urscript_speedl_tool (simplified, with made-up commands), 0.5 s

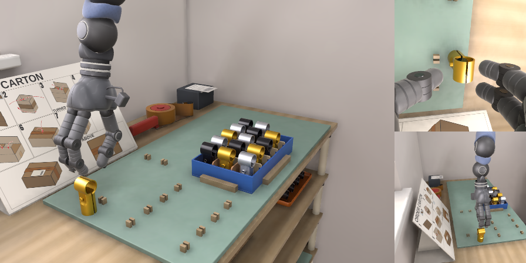R -229 341 678, -12 97 -20, -52 -23 -82, 42, tips 0 -33 177, 15 32 178, -15 31 178. Base. Camera 470, 0 38 93, 100 1 0

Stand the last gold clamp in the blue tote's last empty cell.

speedl(in_tool([-0.005, 0.011, 0.007, 0.00, 0.00, 0.00]), a=5)
rq_move(185)
set_thumb([0.000, 0.000, 0.000])
set_index([0.000, 0.000, 0.000])
set_middle([0.000, 0.000, 0.000])
set_base([0.000, 0.000, 0.000])
